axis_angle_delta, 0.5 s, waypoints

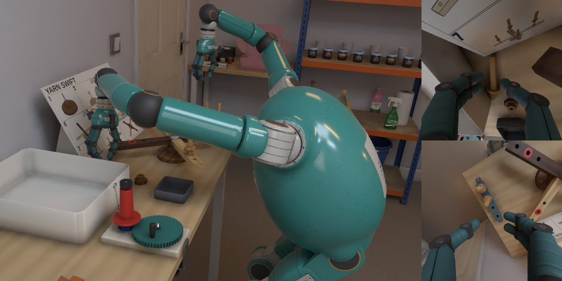R 419 -320 237, 1 1 -100, 41 91 1, 42, tips 0 -30 145, 12 29 147, -12 29 147. L 606 164 69, -4 25 -97, -46 -86 -21, 29, tips 0 24 146, 12 -22 146, -12 -23 147. Base. Camera 22 1222 617, 21 -90 -38, -97 -25 6

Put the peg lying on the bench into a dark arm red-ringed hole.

right position: 0.0 0.0 0.0; gripper: 4.2; thumb: 0.0 0.0 0.0; index: 0.0 0.0 0.0; middle: 0.0 0.0 0.0
left position: -1.6 1.4 -4.9; rotation: -0.58 0.40 0.71 7.8; gripper: 2.9; thumb: 0.0 0.0 0.0; index: 0.0 0.0 0.0; middle: 0.0 0.1 0.0
base: 0.0 0.0 0.0
